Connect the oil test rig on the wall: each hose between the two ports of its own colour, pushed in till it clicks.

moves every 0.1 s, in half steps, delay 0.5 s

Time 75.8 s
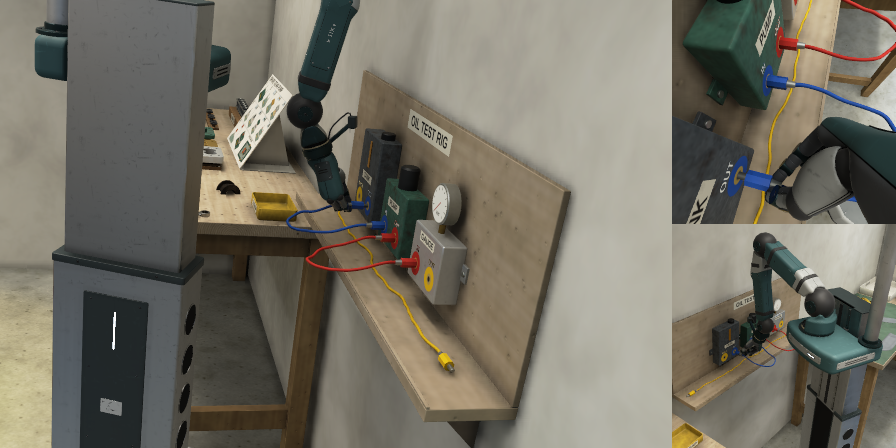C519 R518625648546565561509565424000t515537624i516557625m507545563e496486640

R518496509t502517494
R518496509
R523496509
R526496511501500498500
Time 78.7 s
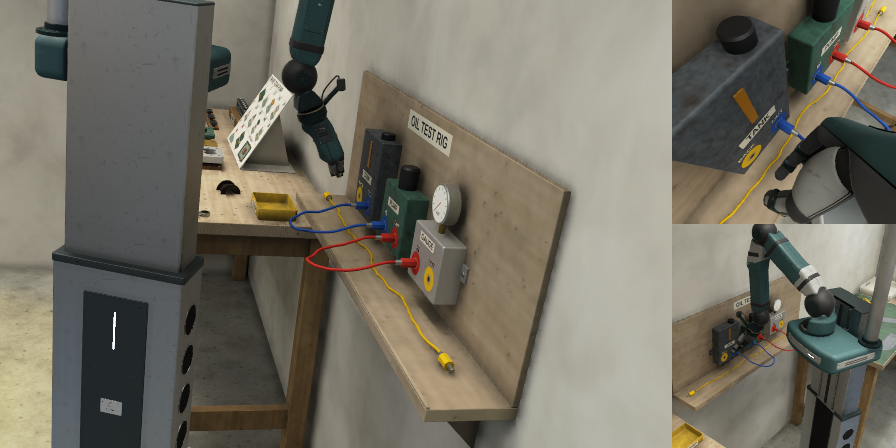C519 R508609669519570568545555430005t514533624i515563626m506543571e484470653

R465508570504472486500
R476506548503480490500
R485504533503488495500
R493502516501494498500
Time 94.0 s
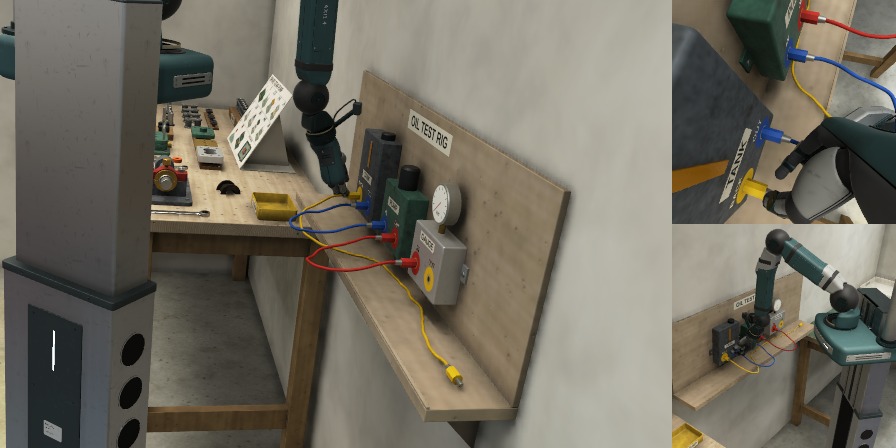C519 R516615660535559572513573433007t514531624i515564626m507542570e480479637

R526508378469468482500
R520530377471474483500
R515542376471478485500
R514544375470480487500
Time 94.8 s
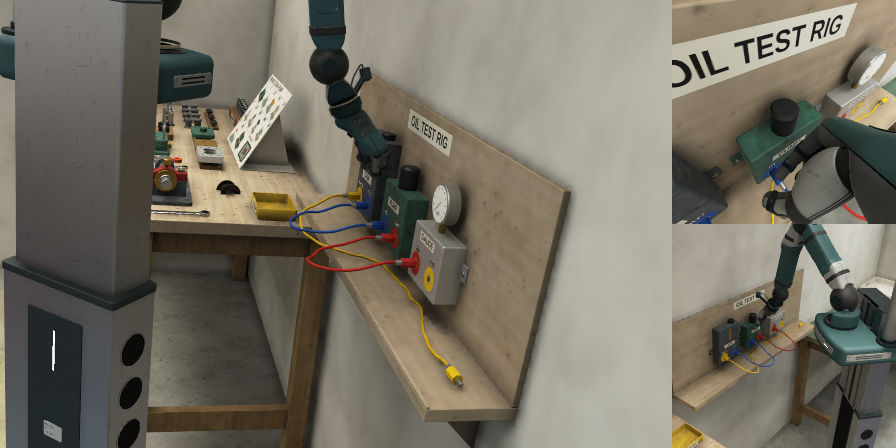C519 R526598620512583554567533434007t515531624i515563625m507544574e473460609

R511528372455472497500
R511524372453470500500
R516522372452468502500
R524522377453468505500
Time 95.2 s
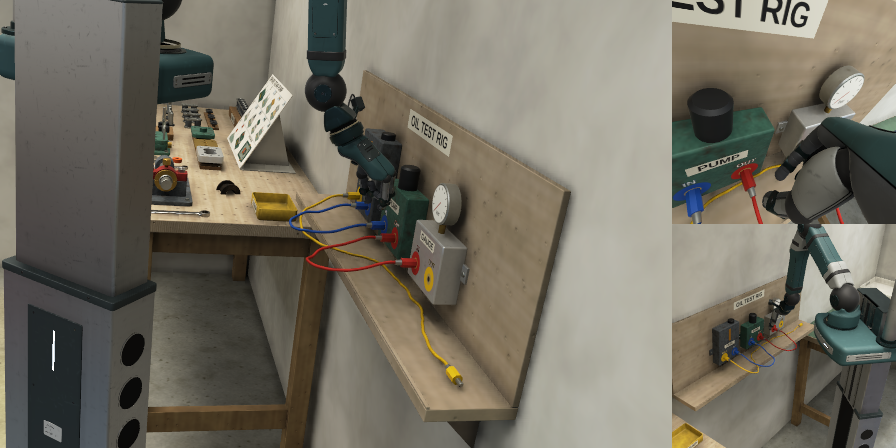C519 R528607594511593534579512440007t515531624i515563625m507544574e479468595

R535524379454468507500
R544524382454470507500
R551526386456470507500
R559532393455468508500
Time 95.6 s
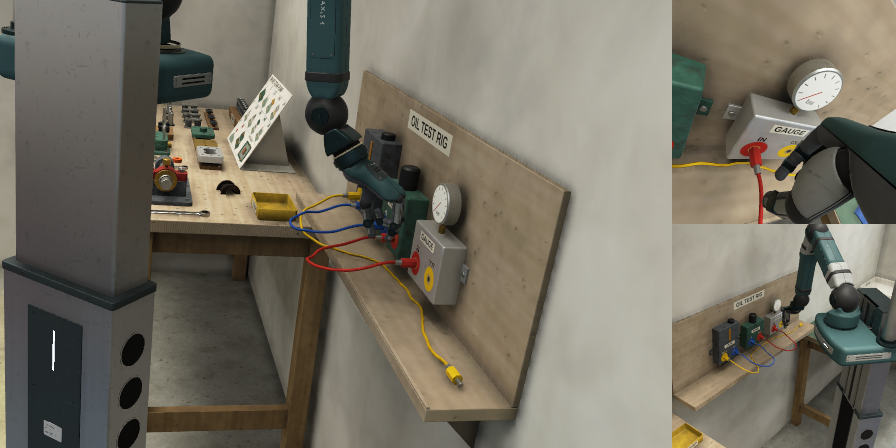C519 R531613566508600505590495457007t515531624i515563625m507544574e481475581

R567536403454466510500
R568542422456466511500
R561546445462468510500
R548546470469472509500
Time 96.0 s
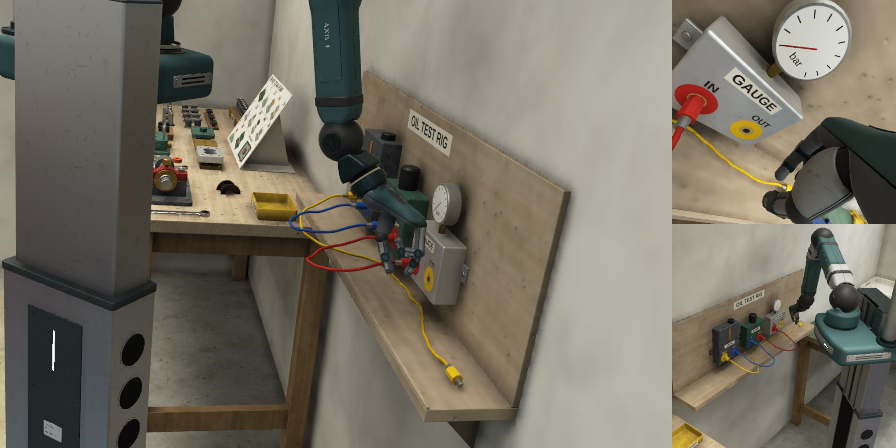C519 R539618540505596473598490482007t515531624i515563625m507544574e482484570

R537538489477478507500
R523528500484484504500
R514518504490490501500
R507510504
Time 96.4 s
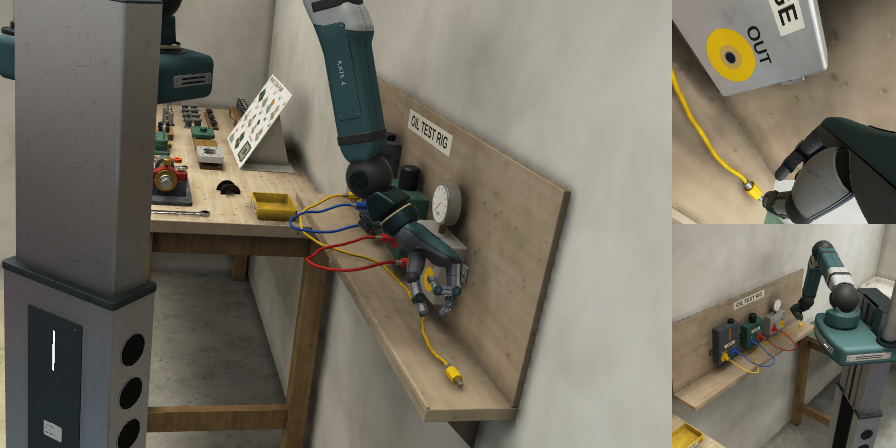C519 R553626520507584446600496508007t515531624i515563625m507544574e485499563

hold
R501500503
hold
R500500500
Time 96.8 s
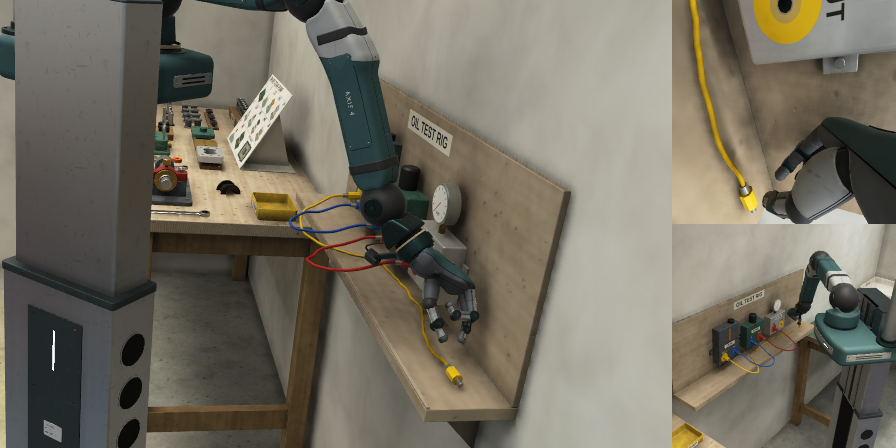C519 R559633516512575435597504523007t515531624i515563625m507544574e488512562

R499506497
R498514492
R497520489500502500500
R498524487
R498528487
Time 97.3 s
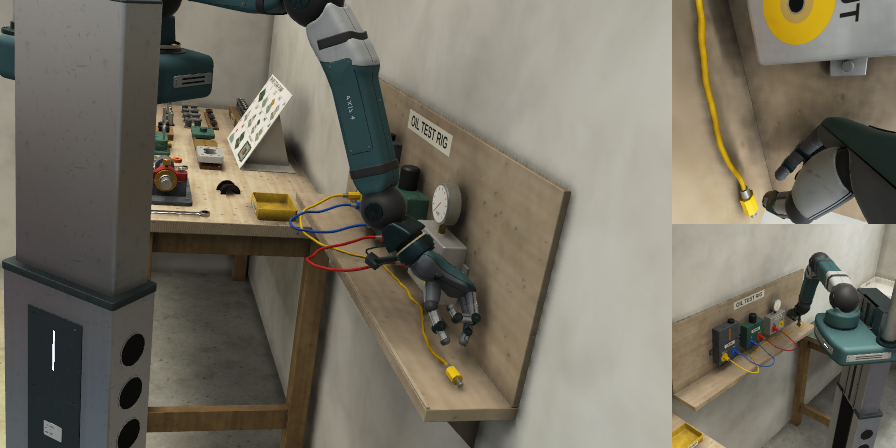C519 R560633517513574434597504524007t515531624i515563625m507544574e488514563

R499528490498500499500
R497526493
R499520497
R501512498500500500500
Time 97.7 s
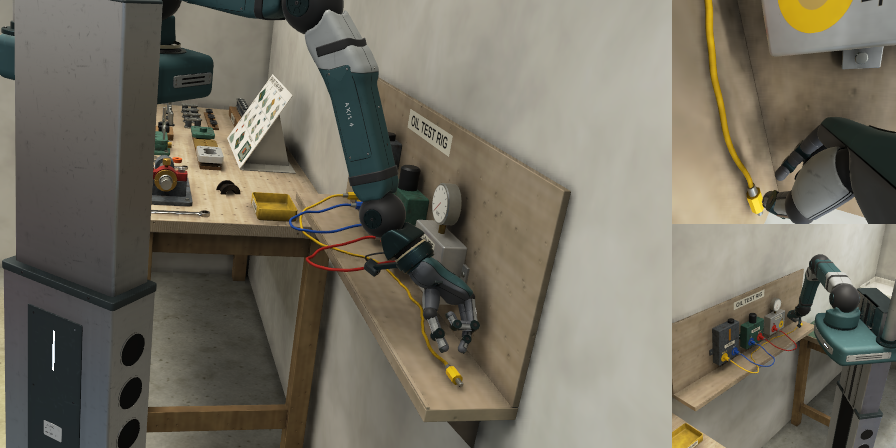C519 R560636515512574434597504523007t515531624i515563625m507544574e488517562

R500508500
hold
hold
R500502500t500504500i500496500
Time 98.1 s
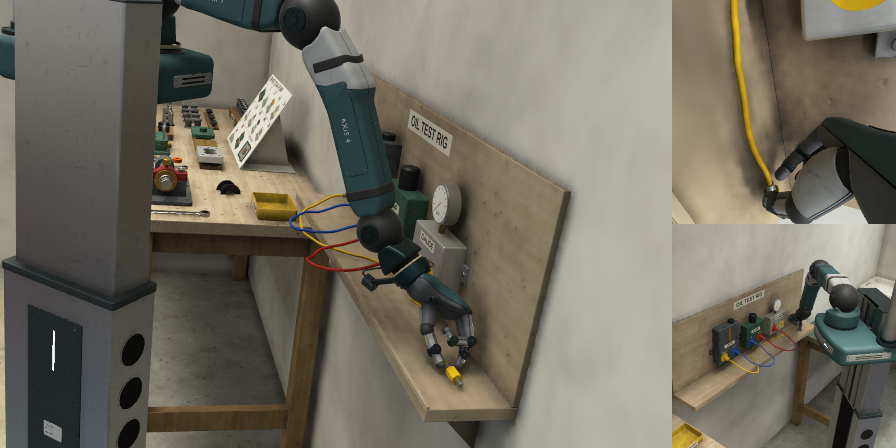C519 R559642513512574433597504522007t515531624i515563625m507544574e487523561

R501504498
Rt500504500i500495500
Rt501504500i501495500
Rt500504500i501494500
Rt500504500i501493499
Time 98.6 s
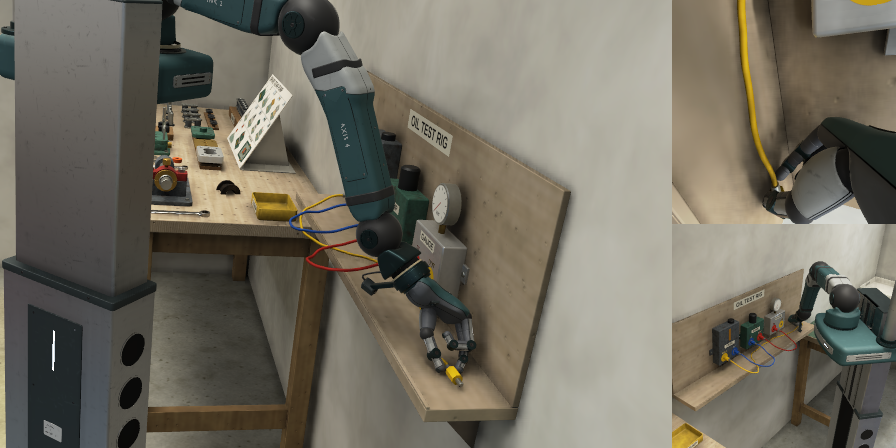C519 R560643513512574433597504522007t515531624i515563625m507544574e487525561

Rt500503499i501494498
Rt501510496i502487495m500500497
R497504498t502517493i503481492
R494498499498498503500t502519492i504478491m500500497
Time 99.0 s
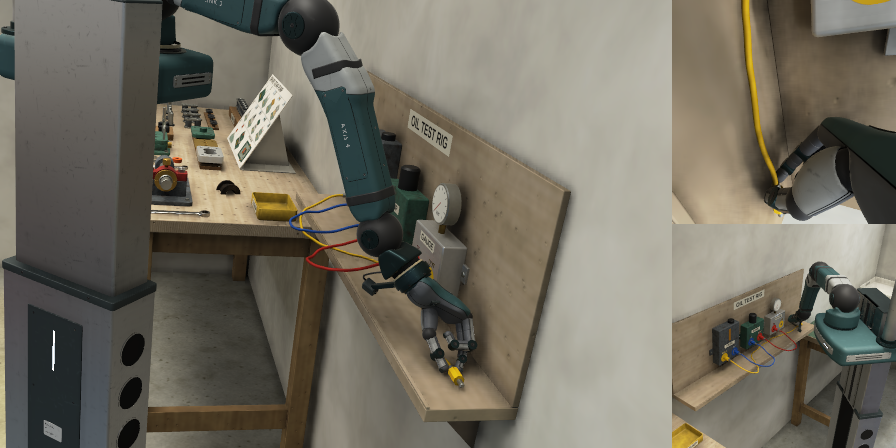C519 R560643513512573433597504522001t515536624i515560626m507544574e487525561

R493490500497496505500m500500497
R490480501493492508500t502516494i503482493m500500497
R486472503489490510500t501510497i502488496m500500497
R483470506486484512500t501508498i502490497m500500497
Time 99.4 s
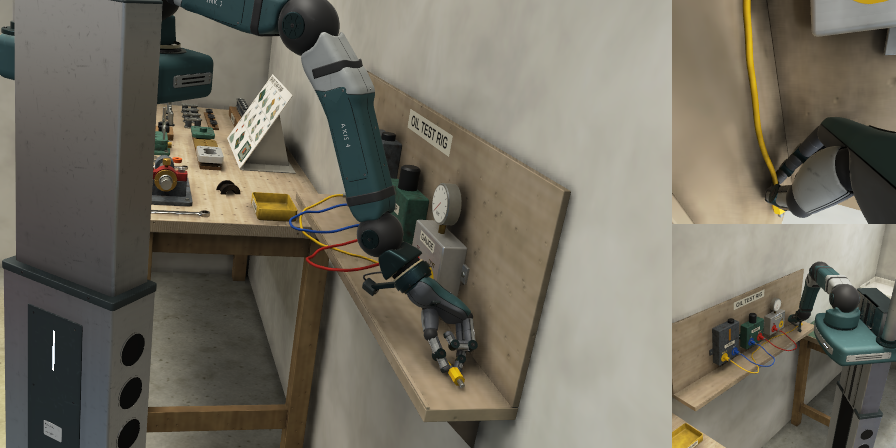C519 R560643513512573433597504522000t515537624i516558626m507544574e487525561

R478472510484480516500m500500497
R473476510482478519500m500500497
R471480510482478519500t501510497i501488496m500500497
R471484510481476521500i501489496m500500497
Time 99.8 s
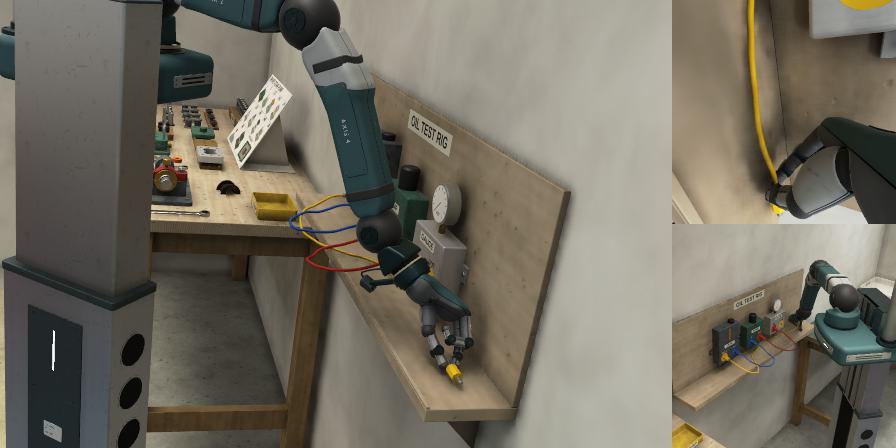C519 R559642513512572432597508525000t515538624i516556626m507544570e487522561

R471486513481476521500m500501498
R471488513482476519500
R471488513482476519500
R472488516482474519500
